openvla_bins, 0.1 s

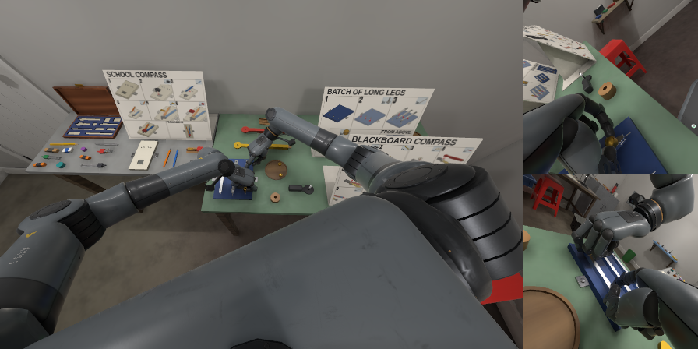R -22 -59 801, -13 54 83, -85 37 -37, 0, tips 35 77 94, 30 110 121, 6 40 65, -13 37 60. L -67 60 738, -1 47 88, -100 -5 2, 2, tips 17 -33 107, 25 -57 108, 6 -45 64, -13 -42 57. Base. Head -24 61. Camera 696, 0 -48 -88

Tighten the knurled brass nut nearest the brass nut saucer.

128 128 128 128 128 128 1 128 128 128 128 128 128 128 128 128 128 128 128 129 129 128 128 144 155 0 128 128 128 128 128 128 128 128 128 128 128 128 128 128 128 128 128
